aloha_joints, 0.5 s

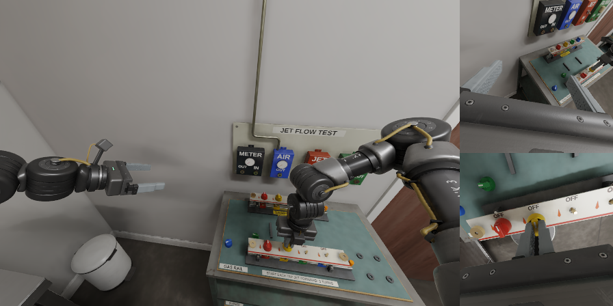R joints 103 37 -123 132 -64 -9 15, 387 -257 147, 0 0 -100, -27 -96 0, 9. L joints 63 54 -37 125 -63 -4 -83, 536 181 386, 48 -73 -49, -83 -56 1, 110. Torso joints 799. Base. Camera 139 -12 715, 83 -11 -55, -14 -99 0
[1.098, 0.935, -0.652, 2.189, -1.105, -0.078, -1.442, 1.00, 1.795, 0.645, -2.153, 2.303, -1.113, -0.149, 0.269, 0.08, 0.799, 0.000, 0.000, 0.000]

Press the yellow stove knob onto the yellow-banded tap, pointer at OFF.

[1.098, 0.935, -0.651, 2.190, -1.105, -0.078, -1.441, 1.00, 1.765, 0.642, -2.158, 2.293, -1.106, -0.178, 0.260, 0.00, 0.799, 0.000, 0.000, 0.000]
